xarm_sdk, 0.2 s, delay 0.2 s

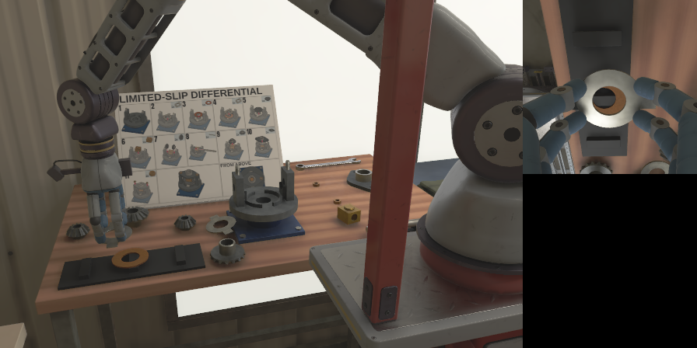R 580 525 84, 0 -2 -100, 100 1 0, 44, tips 19 -29 146, 18 31 147, -18 32 147, -18 -33 147. Base. Camera -237 421 496, 90 -21 -37, -24 -97 -2
arm.set_servo_cartesian([579.7, 525.1, 84.4, -179.9, 0.9, 90.7])
arm.set_gripper_position(296)
arm.move_thumb(18.6, -29.2, 146.4)
arm.move_index(18.4, 30.7, 146.7)
arm.move_middle(-18.4, 31.6, 146.9)
arm.move_ring(-18.4, -33.0, 146.7)
base.move(0.0, 0.0, 0.0)

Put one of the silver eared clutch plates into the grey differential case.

arm.set_servo_cartesian([604.8, 434.4, 123.5, -179.9, 1.1, 90.7])
arm.set_gripper_position(197)
arm.move_thumb(18.4, -19.5, 143.8)
arm.move_index(18.4, 14.0, 141.8)
arm.move_middle(-18.4, 13.9, 142.0)
arm.move_ring(-18.4, -15.7, 142.5)
